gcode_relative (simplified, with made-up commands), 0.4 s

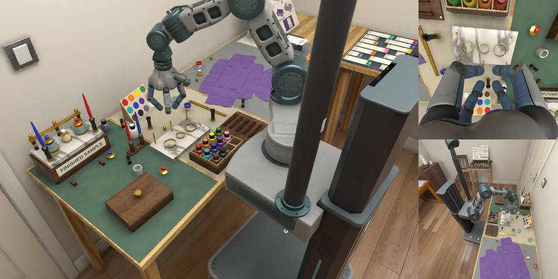R 507 92 919, 4 1 -100, 59 80 4, 31, tips 0 -25 157, 25 0 158, 0 25 157, -25 0 158. Base. Camera -266 662 1595, 53 -53 -67, -73 -68 -3

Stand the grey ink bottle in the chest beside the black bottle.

G91 G1 X88.5 Y40.4 Z-1.1 A0.5 B-1.2 C1.2 S30.9
